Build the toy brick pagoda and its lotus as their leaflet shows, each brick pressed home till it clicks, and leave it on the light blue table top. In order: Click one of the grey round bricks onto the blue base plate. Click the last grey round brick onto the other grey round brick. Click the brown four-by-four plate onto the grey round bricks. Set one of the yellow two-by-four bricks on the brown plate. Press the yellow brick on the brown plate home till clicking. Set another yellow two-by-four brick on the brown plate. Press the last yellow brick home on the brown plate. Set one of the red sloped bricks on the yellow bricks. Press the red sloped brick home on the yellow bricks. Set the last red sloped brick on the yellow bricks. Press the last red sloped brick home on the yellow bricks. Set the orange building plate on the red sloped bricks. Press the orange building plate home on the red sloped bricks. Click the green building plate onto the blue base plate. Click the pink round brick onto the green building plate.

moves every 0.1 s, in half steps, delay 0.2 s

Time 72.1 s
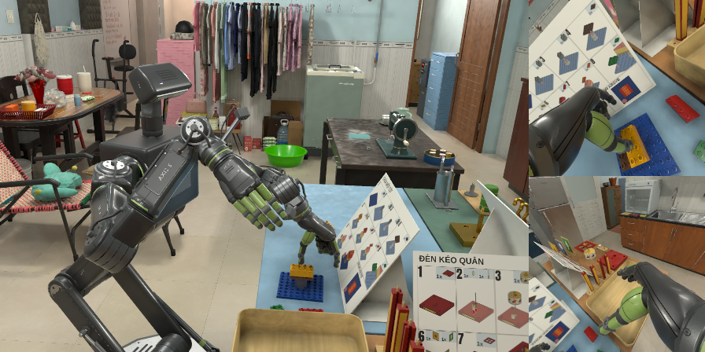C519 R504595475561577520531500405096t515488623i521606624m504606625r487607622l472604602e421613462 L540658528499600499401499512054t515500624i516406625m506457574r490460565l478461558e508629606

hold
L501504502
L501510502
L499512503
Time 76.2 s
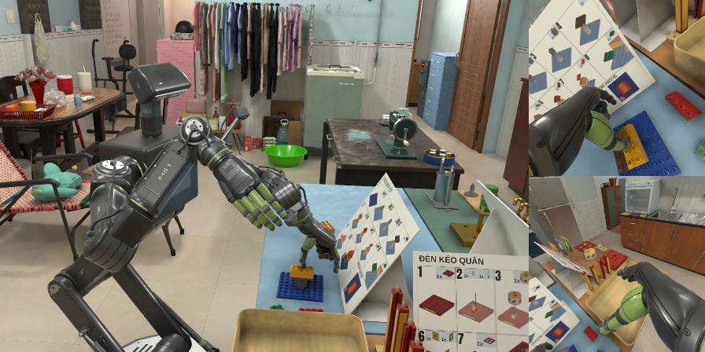C519 R504594475561577520531500405096t515488623i521606624m504606625r487607622l472604602e421613462 L538661528497600500401497512047t513494625i516406625m506457574r490460566l479461559e507631606

L496490500t501500500
L497484502t502502500
L497482502t502506500
L499486503t502507500
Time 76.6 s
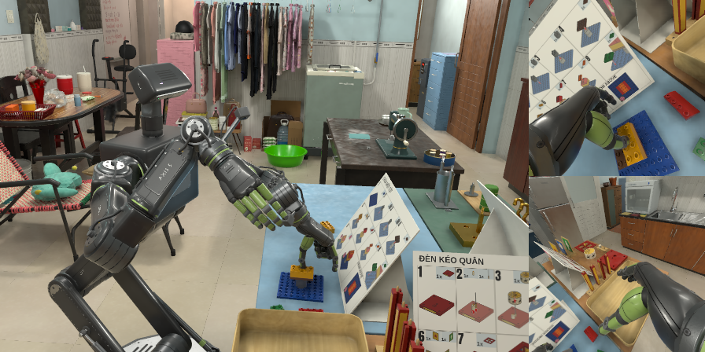C519 R504594475561577520531500405096t515488623i521606624m504606625r487607622l472604602e421613462 L538660527499600500401499512046t513492625i516406625m506457574r490460566l479461559e507631605

Lt501506499
Lt501504499
hold
L498496505500502500500
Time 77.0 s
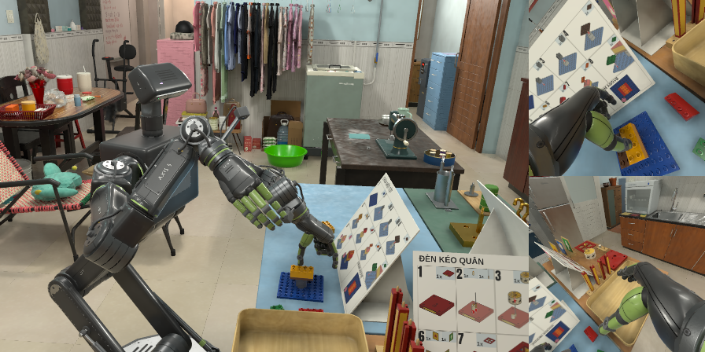C519 R504594475561577520531500405096t515488623i521606624m504606625r487607622l472604602e421613462 L538658527500600500401500512053t515499624i516406625m506457574r490460566l479461559e507630605

L504482523498506501500
L510468547496512500500e525494548
L517472575494522501500e533504587
L521484598492530502500e530516619
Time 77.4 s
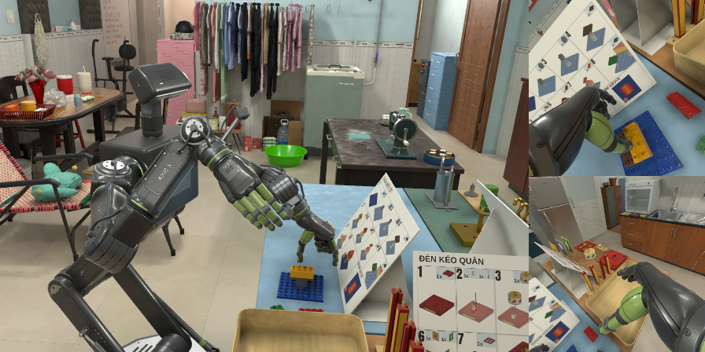C519 R504595474561577520531500405096t515488623i521606624m504606625r487607622l472604602e421613462 L539655532500600499401500516054t515500624i516406625m506457574r490460566l479461559e510630611

L525494610492534502500
L525496610492534502500
L524500608491534505500
L524498608492534507500
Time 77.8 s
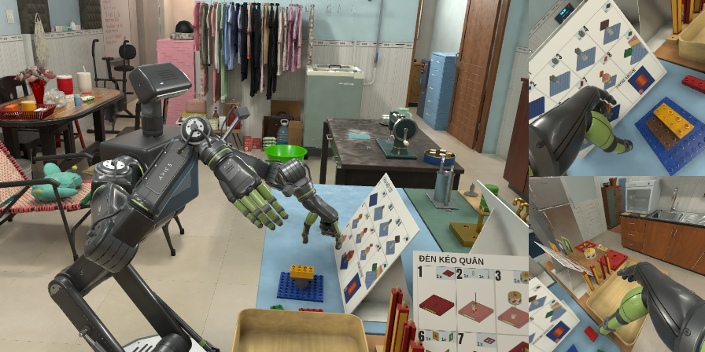C519 R504594475561577520531500405096t515488623i521606624m504606625r487607622l472604602e421613462 L544653553498600493408500539054t515500624i516406625m506457574r490460566l479461559e514633638

L527498609492534507500
L527498609491534505500
L527498609494534506500
L526498607494534506500
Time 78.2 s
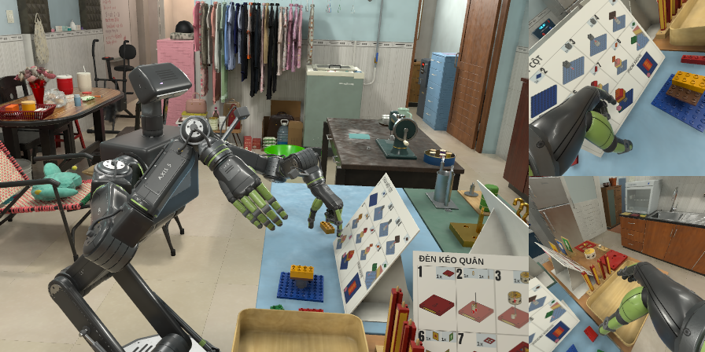C519 R504594475561577520531500405096t515488623i521606624m504606625r487607622l472604602e421613462 L549653576491599489421500561054t515500624i516406625m506457574r490460566l479461559e510635664

L526498607492534507500
L525500605495534507500
L525500605495534507500
L525500605495534507500
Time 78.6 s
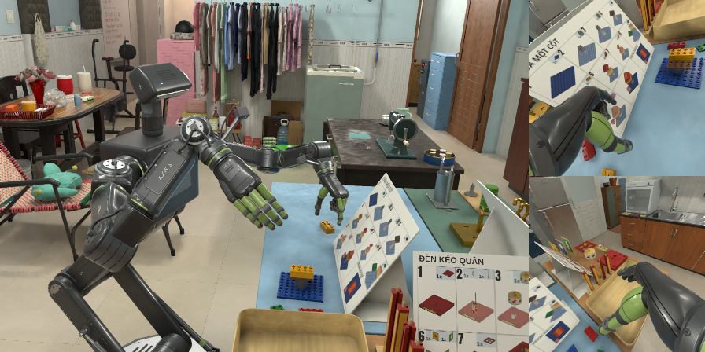C519 R504594475561577520531500405096t515488623i521606624m504606625r487607622l472604602e421613462 L555653599484598487439500579054t515500624i516406625m506457574r490460566l479461559e503632680

L524504604496534509500
L522512596498532508500
L519526579497530506500
L512540558498526505500
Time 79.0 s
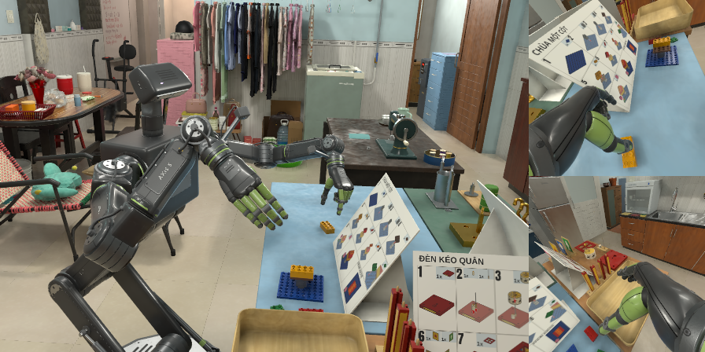C519 R504594475561577520531500405096t515488623i521606624m504606625r487607622l472604602e421613462 L560654621475596489459500591054t515500624i516406625m506457574r490460566l479461559e502630683

L506544531500518504500
L501540511501512502500
L498524501
L497508499
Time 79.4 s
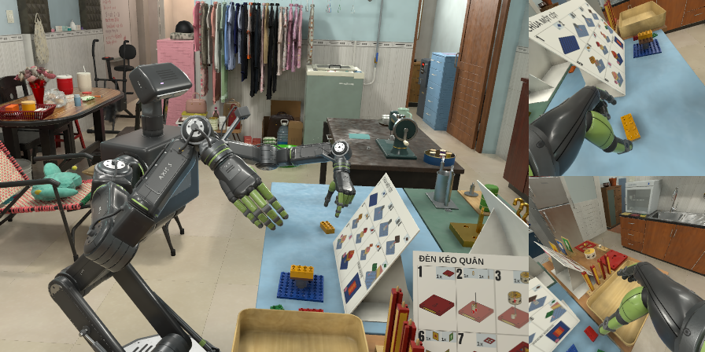C519 R504594475561577520531500405096t515488623i521606624m504606625r487607622l472604602e421613462 L562663629470595491473500596054t515500624i516406625m506457574r490460566l479461559e503631680

L497498499
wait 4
L497496499
hold
hold
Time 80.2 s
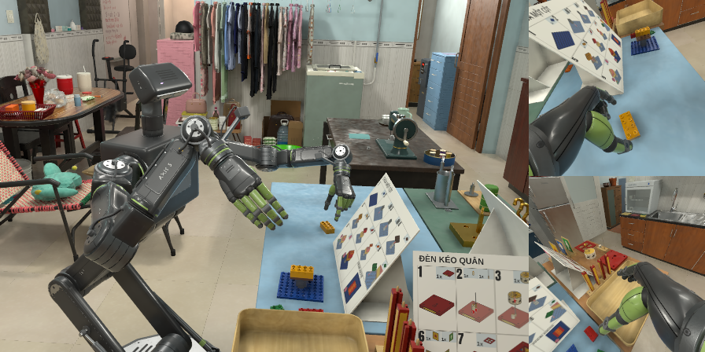C519 R504594475561577520531500405096t515488623i521606624m504606625r487607622l472604602e421613462 L562665629470595492473500596054t515500624i516406625m506457574r490460566l479461559e503632680

L497498499
hold
L495508498e499500503
L489528497501502502500e493506504
L487542498
L487544498
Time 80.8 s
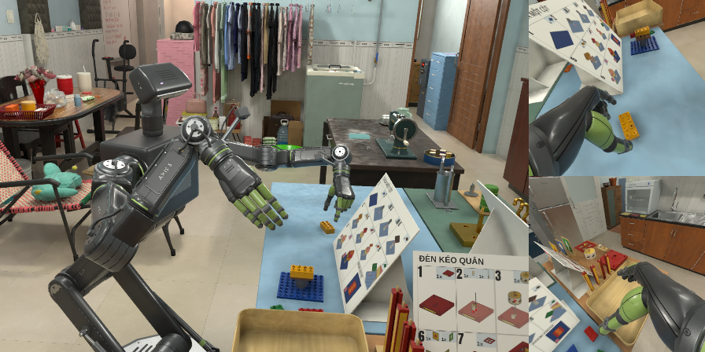C519 R504594475561577520531500405096t515488623i521606624m504606625r487607622l472604602e421613462 L561667629470595492474500597054t515500624i516406625m506457574r490460566l479461559e503632681

L492538498
L496532500
L498522501
hold
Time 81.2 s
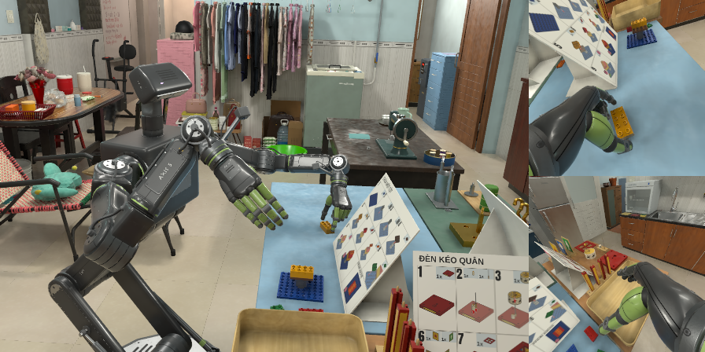C519 R504594475561577520531500405096t515488623i521606624m504606625r487607622l472604602e421613462 L559676628469595493474499597054t515500624i516406625m506457574r490460566l479461559e501635681

hold
hold
L497498499t500494500i499505500
L497500499
Lt500494500i500505500
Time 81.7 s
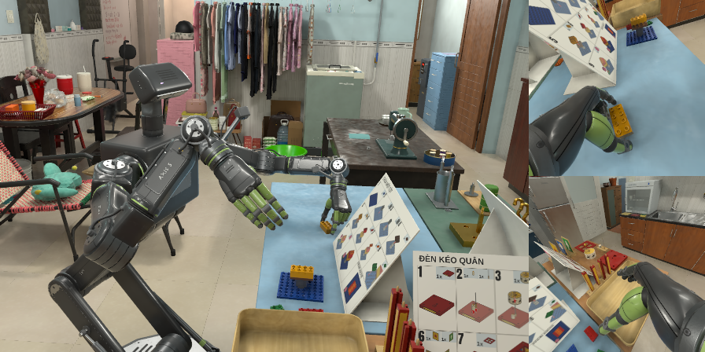C519 R504594475561577520531500405096t515488623i521606624m504606625r487607622l472604602e421613462 L559678628469595492474499597052t515499624i515407625m506457574r490460566l479461559e501636681

Lt500494500i500505500
Lt500494500i500505500
Lt500495500i500505500
Lt500495500i500505500
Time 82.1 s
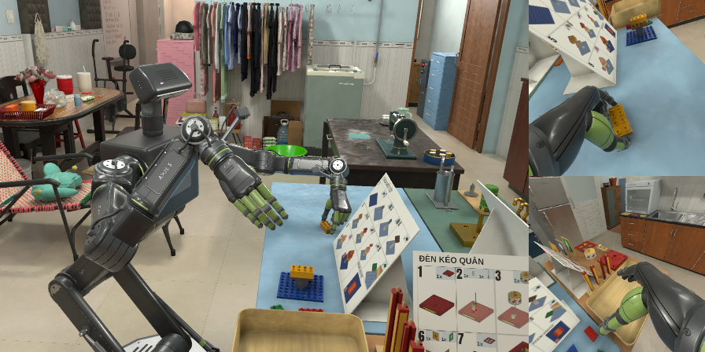C519 R504594475561577520531500405096t515488623i521606624m504606625r487607622l472604602e421613462 L559678628469595493474499597041t515491624i515414625m506457574r490460566l479461559e501636681

hold
Lt501487499i501513499m500500497r500500497l500500498
Lt501479498i502521498
Lt501478498i502522498m500500497r500500497l500500497
Lt501476497i502523497m500500497r500500497
Lm500500497r500500497l501499498
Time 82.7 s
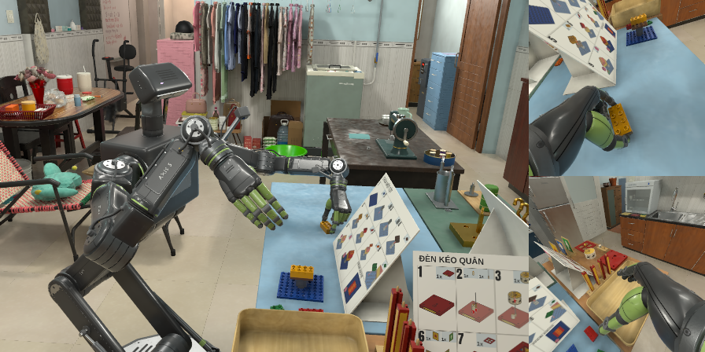C519 R504594475561577520531500405096t515488623i521606624m504606625r487607622l472604602e421613462 L559678628469595493474499597037t515489624i515416625m506457571r490460563l479460557e501636681

Lm500500497r500500497l501499498
Lt502477497m500500497r500500497l500499498
L498494501
L498468501500498500500m500500497r500499497l500500498
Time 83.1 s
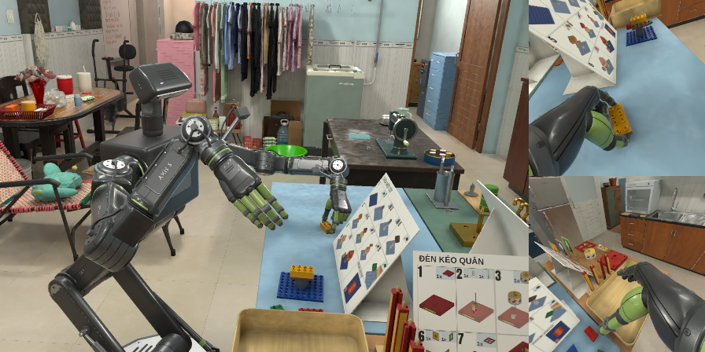C519 R504594475561577520531500405096t515488623i521606624m504606625r487607622l472604602e421613462 L559678628469595493474499597037t515489624i515416625m506457567r490460560l479459554e501636681

L498438501500492500500
L498412501499484498500m500499497l500499498
L498400497499476498500
L498398485500472500500r499499499
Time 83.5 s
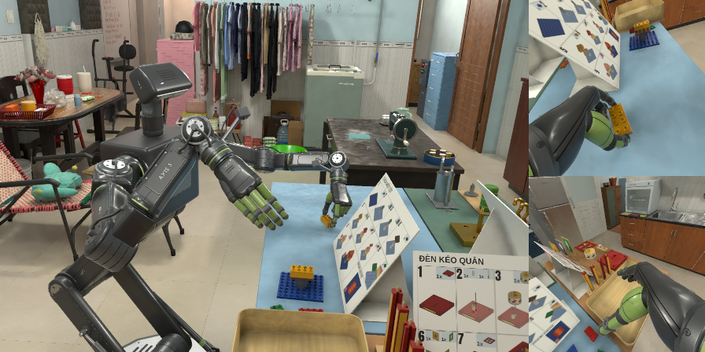C519 R504594475561577520531500405096t515488623i521606624m504606625r487607622l472604602e421613462 L559667628470595491468499595038t515489624i515416625m506456564r490459557l478459552e500633684

L499404469500472500500e507468508
L501424440498472501500
L501448417498472501500m500499500r500498499l500500499
L502472401500472500500
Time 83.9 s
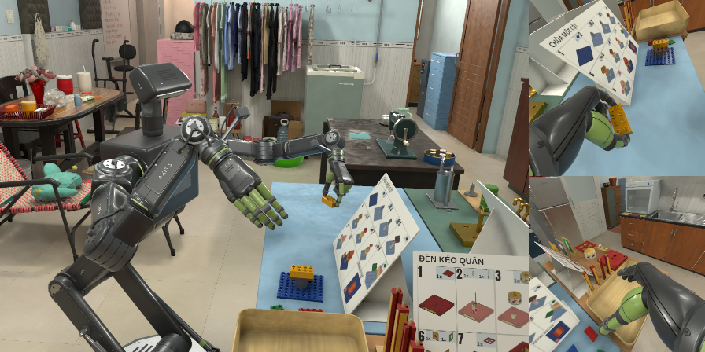C519 R504594475561577520531500405096t515488623i521606624m504606625r487607622l472604602e421613462 L560647621473595484449500586038t515489624i515416625m506456563r490458556l478458551e501627685

L501488396500470500500
L499496395500470500500
L495498397500472500500
L486498398499472498500
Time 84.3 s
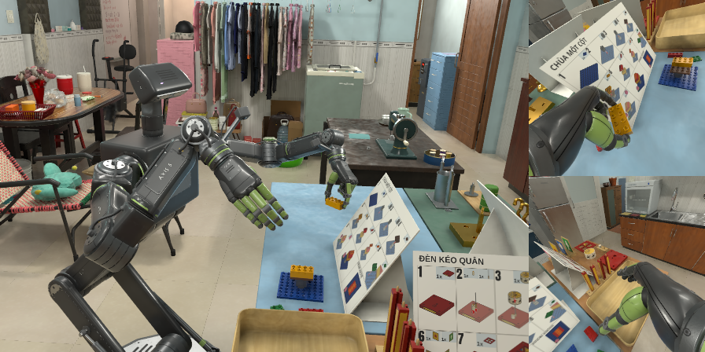C519 R504594475561577520531500405096t515488623i521606624m504606625r487607622l472604602e421613462 L561644599476595480432499573038t515489624i515416625m506455563r490457556l478458551e507628676

L475498399499472498500
L461498402499470498500
L451498408498470501500
L442498413498472501500e516502443
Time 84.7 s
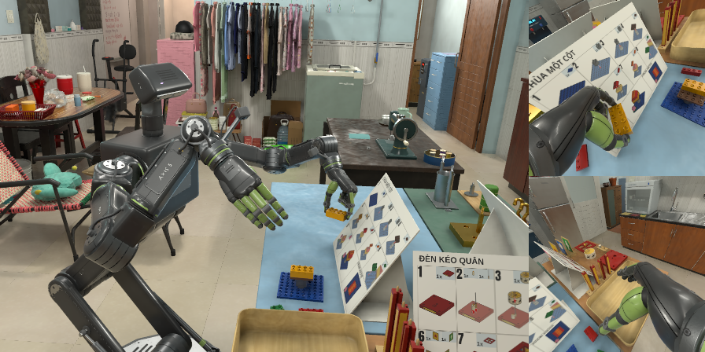C519 R504594475561577520531500405096t515488623i521606624m504606625r487607622l472604602e421613462 L556644577482595475418499558038t515489624i515416625m506455563r490457556l478458551e511630664

L439496415500472500500
L435498417500470500500
L433498418500470500500
L434502420500472500500
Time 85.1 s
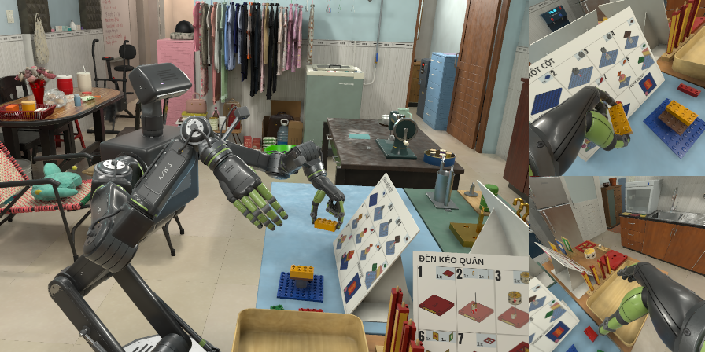C519 R504594475561577520531500405096t515488623i521606624m504606625r487607622l472604602e421613462 L544644558487595471408499539038t515489624i515416625m506455563r490457556l478458551e515631651

L440508426500474500500
L449520437500478500500
L462530453500480500500
L477538476500486500500t503476496
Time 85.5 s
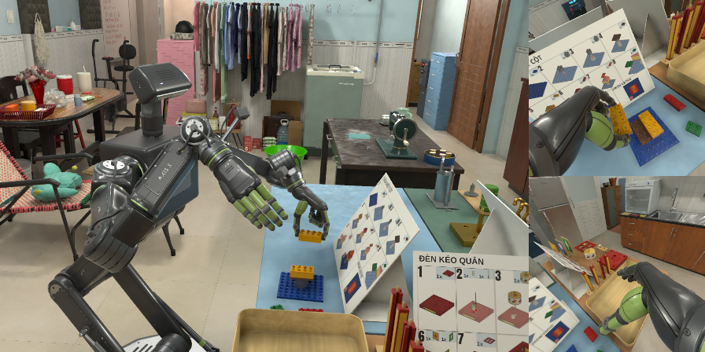C519 R504594475561577520531500405096t515488623i521606624m504606625r487607622l472604602e421613462 L531646541493595470402500520038t515489624i515416625m506455563r490457556l478458551e514632632

L492538493500492500500
L499524503
L499506503
hold
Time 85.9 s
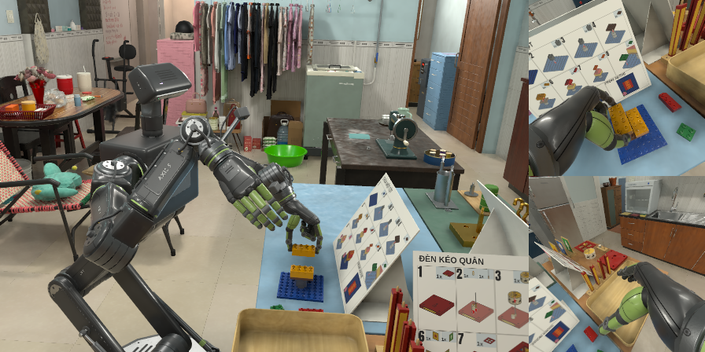C519 R504594475561577520531500405096t515488623i521606624m504606625r487607622l472604602e421613462 L529654538495595469401499513038t516489624i515416625m506455563r490457556l478458551e512636628

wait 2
Lt501477496
L500498504
hold
L500498504
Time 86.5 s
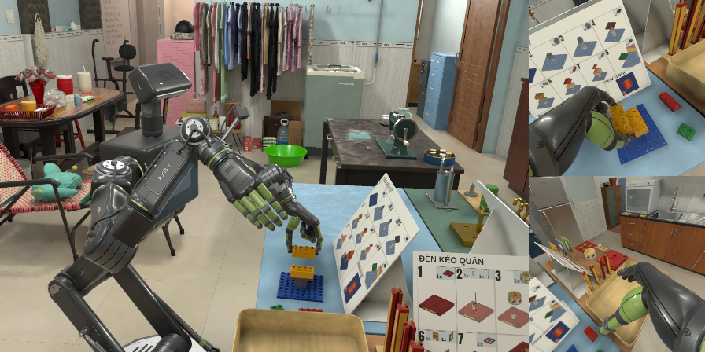C519 R504594475561577520531500405096t515488623i521606624m504606625r487607622l472604602e421613462 L528654538495595470401499513038t516489624i515416625m506455563r490457556l478458551e512636628

hold
L497498504500498500500
hold
L497508504t500477497e500500504
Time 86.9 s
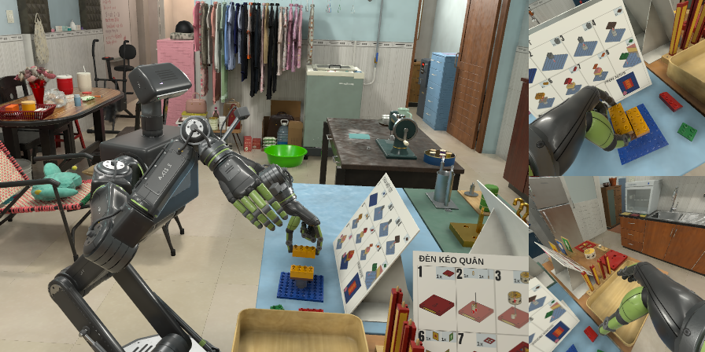C519 R504594475561577520531500405096t515488623i521606624m504606625r487607622l472604602e421613462 L529654538495595469401499513038t516489624i515416625m506455563r490457556l478458551e512637628

L497528504500502500500e499508510
L497540504
L499542503
L499528503
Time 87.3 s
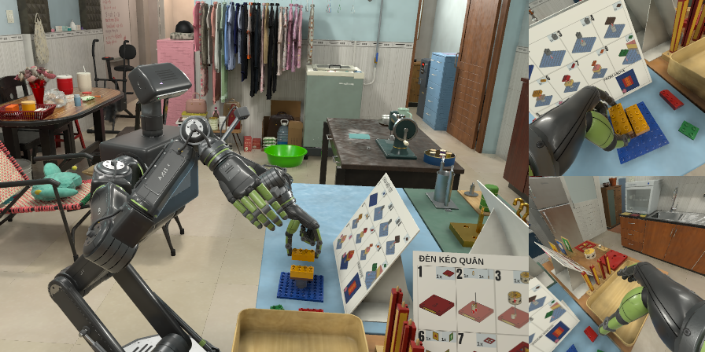C519 R504595475561577520531500405096t515488623i521606624m504606625r487607622l472604602e421613462 L528659539495595470401499513038t515489624i515416625m506455563r490457556l478458551e512638630

hold
hold
hold
L499500498
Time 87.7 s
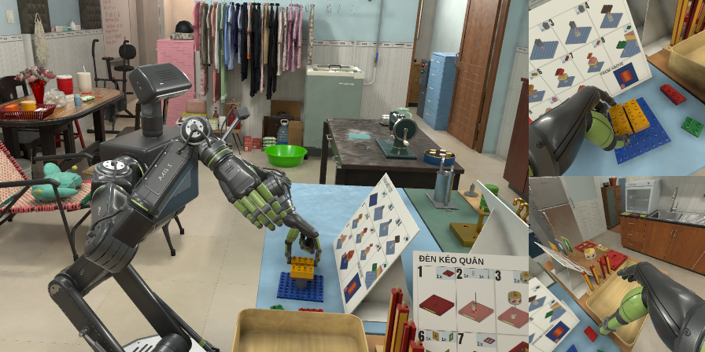C519 R504594475561577520531500405096t515488623i521606624m504606625r487607622l472604602e421613462 L528663539495595470401499513038t515489624i515416625m506455563r490457556l478458551e511641630

L498502497
L499504498
L498506501
L499506503
L498506505
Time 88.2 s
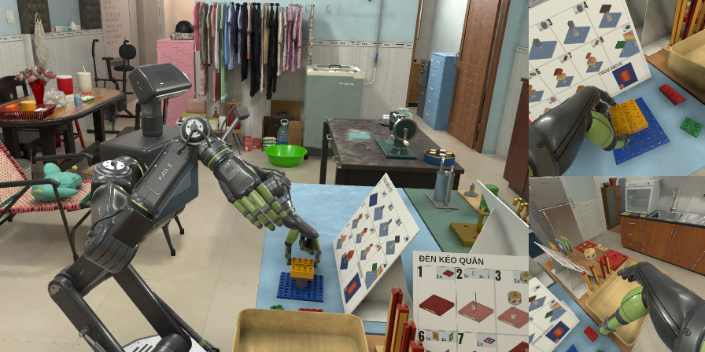C519 R504594475561577520531500405096t515488623i521606624m504606625r487607622l472604602e421613462 L528664538495595470401499513038t515489624i515416625m506455563r490457556l478458551e511641630

hold
hold
L501502502
L503500501
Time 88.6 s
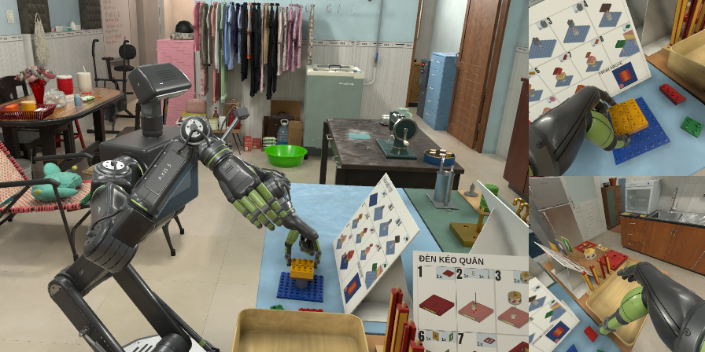C519 R504594475561577520531500405096t515488623i521606624m504606625r487607622l472604602e421613462 L528664538495595469401500513038t516489624i515416625m506455563r490457556l478458551e510641630

L502500503
L499502507
L497502506
L495500503
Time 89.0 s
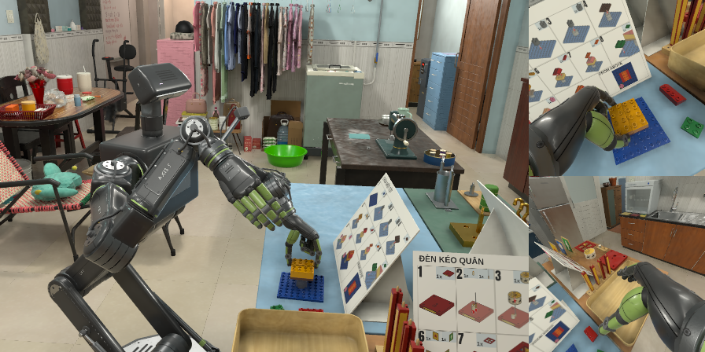C519 R504595475561577520531500405096t515488623i521606624m504606625r487607622l472604602e421613462 L529664538495595469401499514038t516489624i515416625m506455563r490457556l478458551e511641630

L496500500
L498502497
L501502497
L503500501
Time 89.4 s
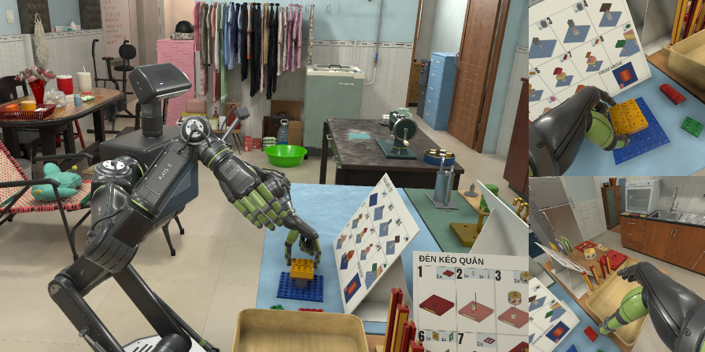C519 R504594475561577520531500405096t515488623i521606624m504606625r487607622l472604602e421613462 L528664538495595469401499513038t515489624i515416625m506455563r490457556l478458551e510641630

L501500506
L500502509
L498504505
L497506504
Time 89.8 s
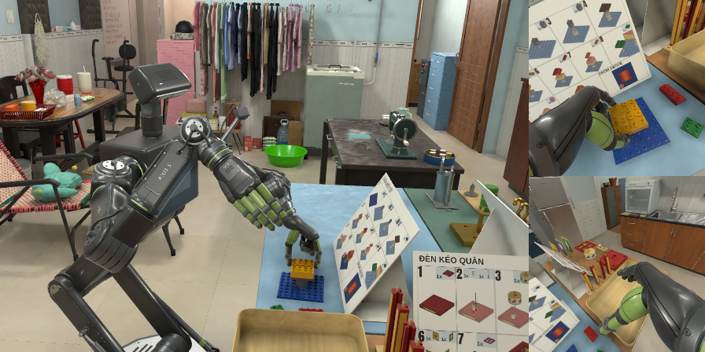C519 R504595475561577520531500405096t515488623i521606624m504606625r487607622l472604602e421613462 L529664538495595469401499513038t516489624i515416625m506455563r490457556l478458551e511641630

L497508502
hold
hold
L498502501t500488499i501512499
L498498501t500501500i500501500
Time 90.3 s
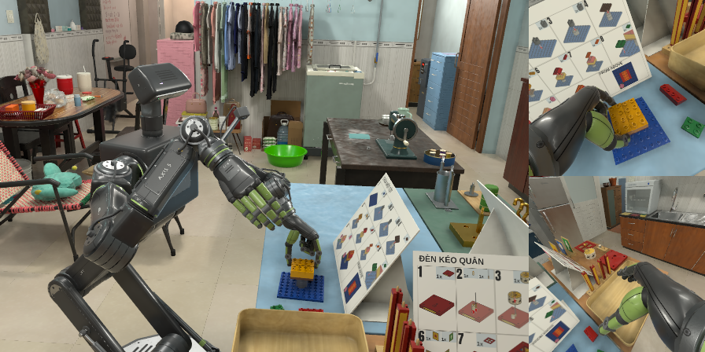C519 R504594475561577520531500405096t515488623i521606624m504606625r487607622l472604602e421613462 L529665538496595469401500513038t516489624i515416625m506455563r490457556l478458551e510642630

L498498501t500502500i500498500
L498494501t500504500i500496500
L497476502502502499500t500511500i500490500m500501503r500501502l500501501
L500460500504502500500i500490500m500502506r500504504l501503503
